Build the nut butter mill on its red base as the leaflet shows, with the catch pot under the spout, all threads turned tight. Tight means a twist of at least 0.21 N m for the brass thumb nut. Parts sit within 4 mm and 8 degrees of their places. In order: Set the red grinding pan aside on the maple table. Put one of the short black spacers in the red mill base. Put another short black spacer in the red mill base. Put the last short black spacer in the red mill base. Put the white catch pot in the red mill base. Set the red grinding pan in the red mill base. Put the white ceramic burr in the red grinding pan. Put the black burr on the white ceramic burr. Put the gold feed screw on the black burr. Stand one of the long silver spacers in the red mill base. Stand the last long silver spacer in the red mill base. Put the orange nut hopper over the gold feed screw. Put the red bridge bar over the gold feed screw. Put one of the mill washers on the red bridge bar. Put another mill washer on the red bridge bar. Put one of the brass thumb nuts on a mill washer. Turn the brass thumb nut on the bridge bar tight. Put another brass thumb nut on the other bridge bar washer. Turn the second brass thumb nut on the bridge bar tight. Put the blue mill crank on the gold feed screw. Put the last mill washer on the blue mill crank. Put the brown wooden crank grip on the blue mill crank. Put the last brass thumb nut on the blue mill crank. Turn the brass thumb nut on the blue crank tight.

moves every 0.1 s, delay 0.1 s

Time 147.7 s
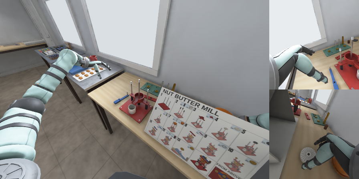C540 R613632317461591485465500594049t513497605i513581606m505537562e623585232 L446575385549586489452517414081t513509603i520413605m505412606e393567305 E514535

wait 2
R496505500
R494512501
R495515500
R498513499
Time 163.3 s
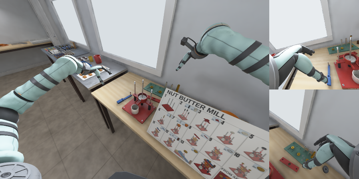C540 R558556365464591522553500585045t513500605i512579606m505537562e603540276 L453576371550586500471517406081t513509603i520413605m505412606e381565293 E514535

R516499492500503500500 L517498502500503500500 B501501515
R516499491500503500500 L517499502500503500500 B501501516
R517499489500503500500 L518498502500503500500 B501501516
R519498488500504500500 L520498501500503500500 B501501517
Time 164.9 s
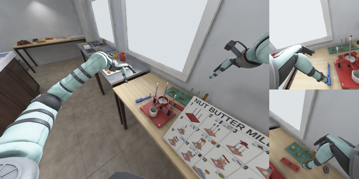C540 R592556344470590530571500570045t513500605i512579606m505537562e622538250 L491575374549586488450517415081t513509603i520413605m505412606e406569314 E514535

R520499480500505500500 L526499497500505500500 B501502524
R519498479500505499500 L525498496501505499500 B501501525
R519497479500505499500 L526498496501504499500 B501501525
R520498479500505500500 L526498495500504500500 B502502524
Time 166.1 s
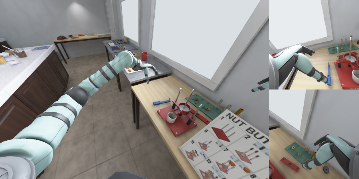C540 R617556318477591536585500553045t513500605i512579606m505537562e627532219 L525575369546586478433517428081t513509603i520413605m505412606e433568322 E514535

R511499481499504500500 L519498493500504500500 B501501519
R511498482499504500500 L517498493500503500500 B501501518
R510498483500503500500 L516499494500503500500 B501501517
R509498484500503500500 L515499494500503499500 B501501516
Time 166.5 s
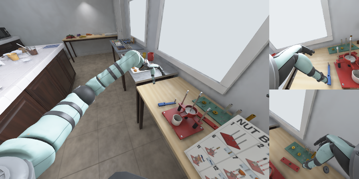C540 R623556310479591537588501548045t513500605i512579606m505537562e626528210 L533575366544586475429517432081t513509603i520413605m505412606e440567322 E514535

R508498485500503500500 L514498494501503499500 B501501515
R507498486500502500500 L513498494501503500500 B501501513
R506499487500502500500 L511498494500502500500 B501501512
R505499488500502500500 L510498495500502500500 B501501511
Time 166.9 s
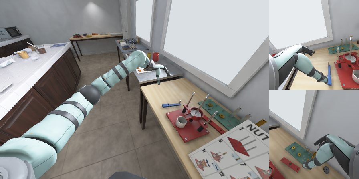C540 R627556303481590538590501544045t513500605i512579606m505537562e623525202 L541575364543586473425517436081t513509603i520413605m505412606e447566322 E514535

R505498489500502499500 L509499495 B500501510
R504498490500502499500 L507499496500501500500 B500500509
R502498491500502500500 L506498496500501500500 B501500508
R502498493 L505498496500501500500 B501500506
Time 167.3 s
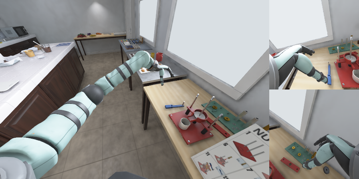C540 R630556300482591538591500541045t513500605i512579606m505537562e621523198 L545576362542586472424517437081t513509603i520413605m505412606e450566322 E514535

R502498496 L503498498500501499500 B500500505
R500498497 L501498498
R499498497500501500500 L500498497 B500501502
R499498497
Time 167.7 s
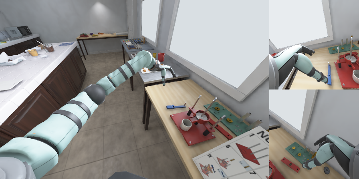C540 R631556298482591539592501540045t513500605i512579606m505537562e620522196 L547575361542586472423517438081t513509603i520413605m505412606e452566322 E514535

hold
hold
hold
E499500
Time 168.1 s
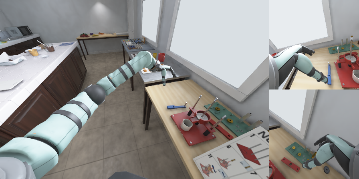C540 R631556297483591539592501540045t513500605i512579606m505537562e620522196 L547575361542586472423517438081t513509603i520413605m505412606e452566322 E514535

E486500
E460500
E427500
E396499
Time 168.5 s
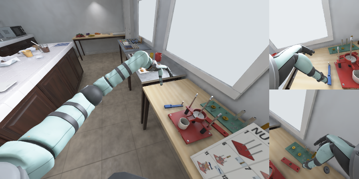C540 R627556305480591538589501545045t513500605i512579606m505537562e622522203 L540575364544586474427517434081t513509603i520413605m505412606e447566319 E511535

E377499
E374498
E388499
E416499
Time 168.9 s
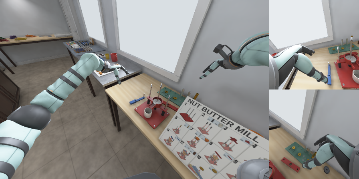C540 R577556357465591524558501581045t513500605i512579606m505537562e620522264 L473576369551586497466517408081t513509603i520413605m505412606e411566286 E483535

E451500
hold
hold
hold
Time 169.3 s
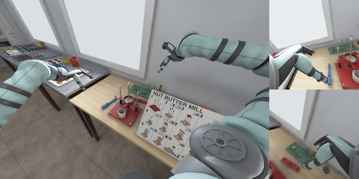C539 R538557374460591514533501594045t513500605i512579606m505537562e605523297 L434576356550586512493517402081t513509603i520413605m505412606e399566259 E467534

hold
hold
hold
R506505500500502500500t500497500i501503500
R514514501500503500500
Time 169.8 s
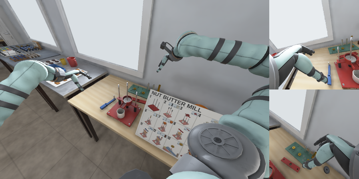C539 R537557375460591513533501594045t513500605i512579606m505537562e605523298 L433576356550586512494517402081t513509603i520413605m505412606e398566259 E466534

R521523503500505500500i500502500
R527529505501507500500
R532534506500508500500
R534536506500508499500
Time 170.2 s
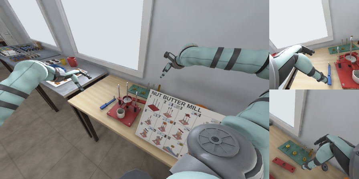C539 R548569377461590517541501591049t513497605i513582606m505537562e606521294 L433576356550586512494517402081t513509603i520413605m505412606e398566259 E466534

R534538507500508499500
R534538507500509500500
R535538507501509500500
R534537506501509499500
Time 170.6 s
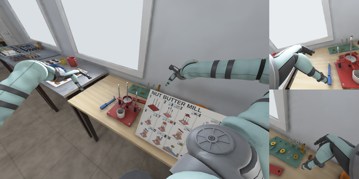C539 R563586381463590522552501585049t513497605i513581606m505537562e606520292 L433576356550586512494517402081t513509603i520413605m505412606e398566259 E466534

R534537506500509499500
R534538507500509500500
R533540506500509500500
R532540506500509499500
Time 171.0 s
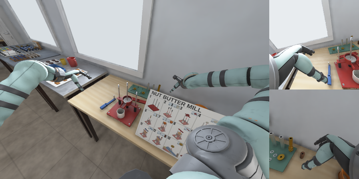C539 R578604384466590526563501578049t513497605i513581606m505537562e605524297 L433576356550586512494517402081t513509603i520413605m505412606e398566259 E466534

R531540506501508499500
R529540506501508499500
R525537505500508499500
R521533504500507499500
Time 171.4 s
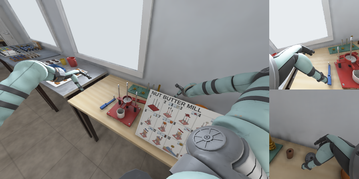C539 R592623387470591530572501570049t513497605i513581606m505537562e604531305 L433576356549586512494517402081t513509603i520413605m505412606e398566258 E466534

R513525502501505500500
R505517500
R501508499
R500501499
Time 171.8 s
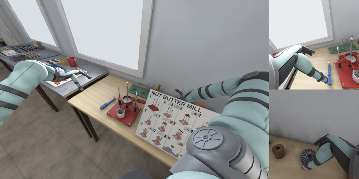C539 R597633389472590532575501566049t513497605i513581606m505537562e603539310 L433576355549586512494517402081t513509603i520413605m505412606e398566258 E466534

hold
hold
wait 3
R498498498
hold
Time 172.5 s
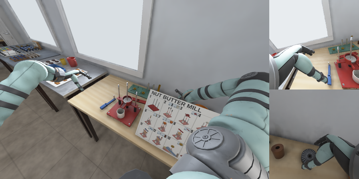C539 R597634389472591532575500566049t513497605i513581606m505537562e602540310 L433576355550586512494517402081t513509603i520413605m505412606e398566258 E466534

hold
hold
R499505498500500499500
R499511497
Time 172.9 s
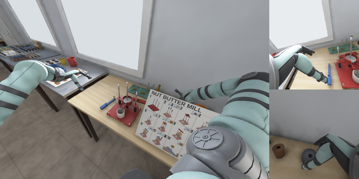C539 R596634389472591532576500566049t513497605i513581606m505537562e602540311 L433576356550586512494517402081t513509603i520413605m505412606e398566258 E466534

R500513498
R500511499
R500505498
hold
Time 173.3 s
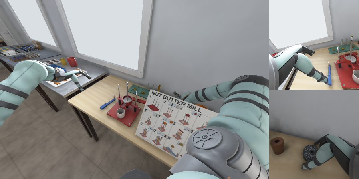C539 R596640388473591532575500566049t513497605i513581606m505537562e602543312 L433576355550586512494517402081t513509603i520413605m505412606e398566258 E466534

R500498498
hold
Rt500502500i500499500
Rt500505500i500496500
hold
Rt500504500i500497500
Rt500504500i500497500
Rt500504500i500497500
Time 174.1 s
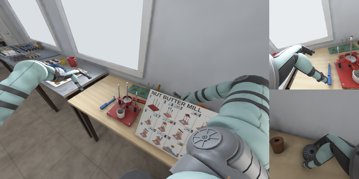C539 R596640388473591532575500566039t513505605i513575606m505537562e602544313 L433576355550586512494517402081t513509603i520413605m505412606e398566258 E466534

Ri500497500
Rt500503500i500497500
Rt500503500i500497500
Rt500503500i500497500
Rt500503500i500502500
Rt500503500
Rt500499500i500500499
Rt500505500i500493500m500500499
Rt501511499i501487499m500500497
Rt501515498i501484499
R499497499m500500497
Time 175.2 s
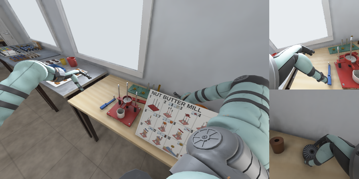C539 R596640388473591532576500566032t513509605i513571605m505537560e602544313 L433576355550586512494517402081t513509603i520413605m505412606e398566258 E466534

R499492499t500516498i501484499m500500497
R500486499
R500482498m500500497
R500480498
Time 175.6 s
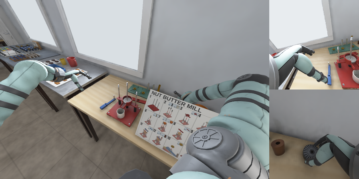C539 R596636388473591532576500566031t512510604i513571606m505537556e602541311 L433576355550586512494517402081t513509603i520413605m505412606e398566258 E466534

R500486498
Rt502516498m500500498
hold
hold
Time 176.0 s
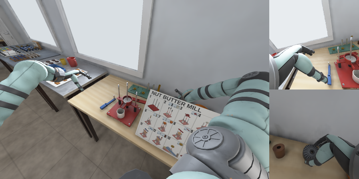C539 R596633388473591532575500566031t512510604i513571606m505537554e603539310 L433576355550586512494517402081t513509603i520413605m505412606e398566258 E466534

R493492497500497500500
R486485495500493500500
R479479494500488500500
R473475493500485500500
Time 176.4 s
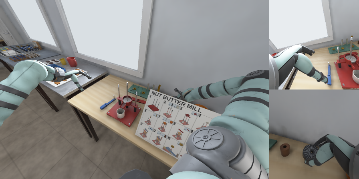C539 R591628387470591529568500573031t512510604i512571606m505537554e603536308 L433576355550586512494517402081t513509603i520413605m505412606e398566258 E466534

R469471492500483500500
R467469492500481500500
R466469492500480500500
R466468492500480501500
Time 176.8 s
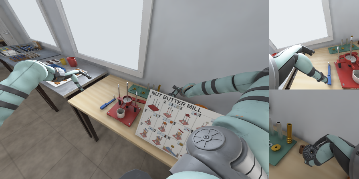C539 R578618385464591521549500587031t512510604i512571606m505537554e604530304 L433576355550586512494517402081t513509603i520413605m505412606e398566258 E466534

R466468492500481501500e502492491
R465468492500481500500
R465468492500480500500
R465469491500480501500
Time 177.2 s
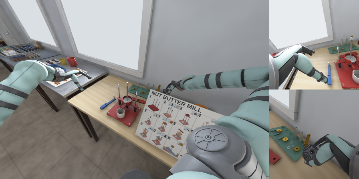C539 R562603381460591508519500598031t512510604i512571606m505537554e605524299 L433576355550586512494517402081t513509603i520413605m505412606e398566258 E466534

R465469492500481501500
R464469492500481500500
R464468492500480501500
R464468491500480501500
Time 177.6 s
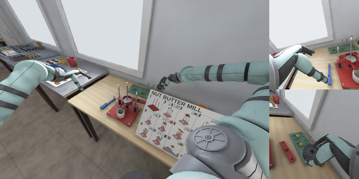C539 R548592379460591498494500600031t512510604i512571606m505537554e604523298 L433576356550586512494517402081t513509603i520413605m505412606e398566258 E466534

R464468491500480501500
R464469492499481500500
R464469493499481500500
R464470492500481501500
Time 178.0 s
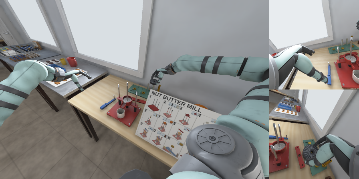C539 R533580375462591485465501594031t512510604i512571606m505537554e604526302 L433576356549586512494517402081t513509603i520413605m505412606e398566258 E466534

R464473491500481501500
R463478491500481500500
R461484491500481500500
R459489491500481500500
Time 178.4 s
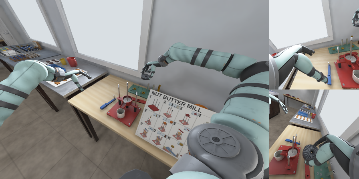C539 R515569371469591473437501577031t512510604i512571606m505537554e597532314 L433576355549586512494517402081t513509603i520413605m505412606e398566258 E466534

R457496490500481501500
R457501490500482501500e470514529
R460504490500483500500
R465506491500485500500
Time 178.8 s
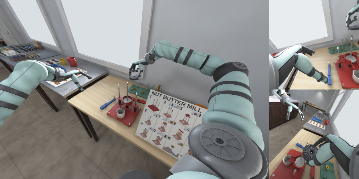C539 R497570368478591465418501557031t512510604i512571606m505537554e585539326 L433576355549586512494517402081t513509603i520413605m505412606e399567258 E466534

R477510493501491500500
R490512496501496500500
R498507497
R500501498500500501500t503516498m500501499
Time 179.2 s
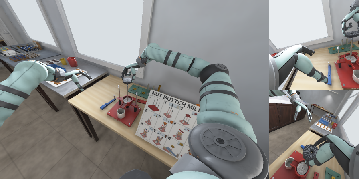C539 R491575366481591464413501549031t512510604i512571606m505537554e580542330 L434576355550586512494517402081t513509603i520413605m505412606e399567258 E466534

hold
hold
hold
R500499497501500500500
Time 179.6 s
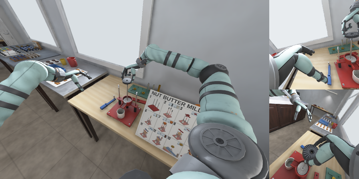C539 R491575366480591464413501549032t514510605i512571606m505538553e580543330 L433576355550586512494517402081t513509603i520413605m505412606e398567258 E466534

R501500496502500501500
R501501497
R501501498
R500501498
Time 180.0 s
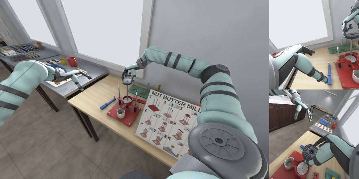C539 R491577366480591465413499549032t514510605i512571606m505538553e581543330 L433576355550586512494517402081t513509603i520413605m505412606e398567258 E466534

R499501498
R499500498t500516498
R500499498
hold
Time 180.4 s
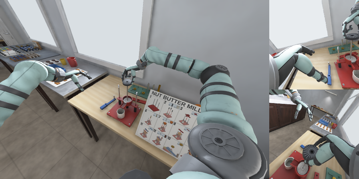C539 R491578366480591465413499549032t513510605i512571606m505538553e581543330 L433576355550586512494517402081t513509603i520413605m505412606e399567258 E466534

hold
hold
R500507499
R500519499
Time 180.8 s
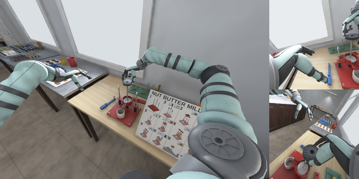C539 R491578366479591465413499549032t513510604i512571606m505538553e581543330 L433576355550586512494517402081t513509603i520413605m505412606e398567258 E466534

R500530498
R500537498
R499541498
R499542498e496517503
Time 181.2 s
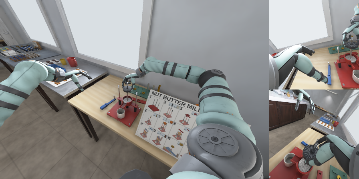C539 R491593366480591465413499549032t512510604i512571606m505538553e582548330 L433576355550586512494517402081t513509603i520413605m505412606e398567258 E466534

R500537498
R500531498
R500522498
R500513498
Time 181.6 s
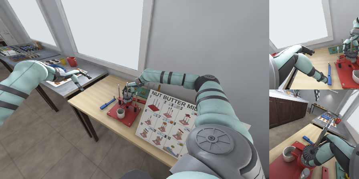C539 R491609366480591465413499549032t512510604i512571606m505538553e581555331 L433576355550586512494517402081t513509603i520413605m505412606e398566258 E466534

R500505498
hold
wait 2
Rt501508500i500492500
R500498498t500501500i500500501
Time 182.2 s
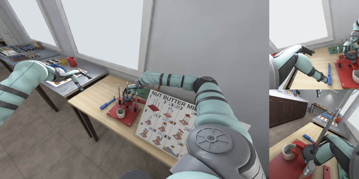C539 R491612366480591465413499549032t512510605i512571606m505538553e580557331 L433576355550586512494517402081t513509603i520413605m505412606e398567258 E466534

Rt500499500i500501500
Rt500498500i500501500
Rt500497500i500501500
Rt500496500i500503500
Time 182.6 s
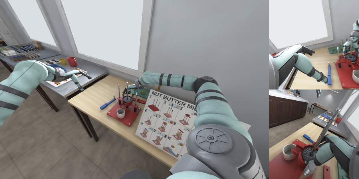C539 R491612366480591465413499549034t512509605i512573606m505538553e580557331 L433576355550586512494517402081t513509603i520413605m505412606e399567258 E466534

Rt500491500i500506500m500499504
Ri501504500m500498506
Rm500498506
Rt501498500m500500505
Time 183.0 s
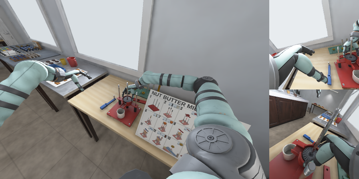C539 R491612366480591465413499549043t512501605i512578606m505536557e580557331 L433576355550586512494517402081t513509603i520413605m505412606e399567258 E466534

Rm500501504
Ri500501499
hold
hold
